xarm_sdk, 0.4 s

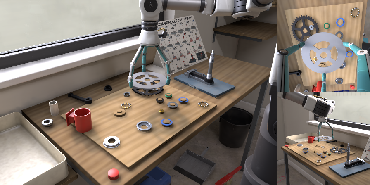R 516 -224 131, 1 1 -100, -74 67 0, 154, tips 0 -83 200, 72 42 200, -73 43 200. Base. Camera 1 506 532, 54 -70 -46, -79 -61 0
arm.set_servo_cartesian([516.1, -224.2, 131.5, -179.9, 0.5, -132.3])
arm.set_gripper_position(748)
arm.move_thumb(0.0, -82.7, 199.6)
arm.move_index(71.7, 41.7, 200.1)
arm.move_middle(-72.8, 42.9, 199.8)
base.move(0.0, 0.0, 0.0)

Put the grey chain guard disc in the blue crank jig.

arm.set_servo_cartesian([481.5, -327.5, 177.3, -180.1, -0.1, -127.6])
arm.set_gripper_position(677)
arm.move_thumb(0.0, -69.0, 201.7)
arm.move_index(51.6, 29.8, 203.2)
arm.move_middle(-53.0, 30.7, 202.9)
base.move(0.0, 0.1, 0.0)
